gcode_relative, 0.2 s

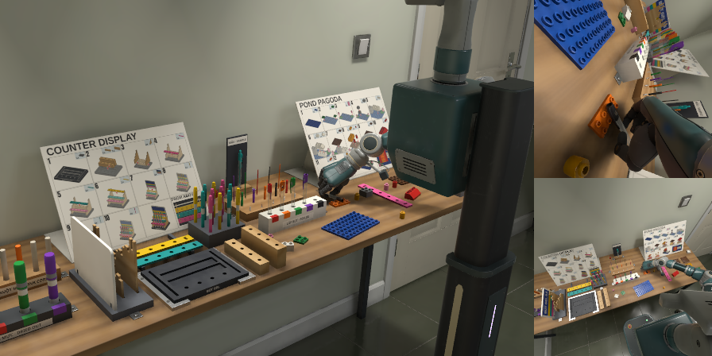R 557 -180 4, 47 -3 -88, 5 100 -1, 0, tips 17 35 105, 19 56 108, 7 43 70, -10 40 61, -21 40 55. Base. Camera -709 1152 785, 71 -60 -37, -64 -77 4

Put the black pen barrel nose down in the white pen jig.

M100 (thumb) 0.7 1.0 -0.1
M100 (middle) 0.0 0.1 -2.0
M100 (ring) 0.0 0.0 -1.8
M100 (little) -0.4 -0.4 -1.3
